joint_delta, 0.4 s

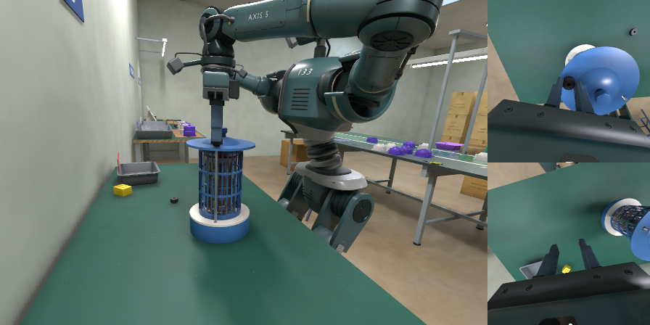R joints 111 33 -89 116 -69 93 -96, 355 -84 291, 0 0 -100, 0 100 0, 40. L joints 110 49 -99 109 104 -92 -140, 429 208 257, 1 1 -100, -32 -95 -1, 23. Torso joints 404. Base. Camera 554 698 320, -35 -91 -24, -94 35 4

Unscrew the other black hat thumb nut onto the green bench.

R502501502500502502499500 L537492457500521524989477 T498 B500500500
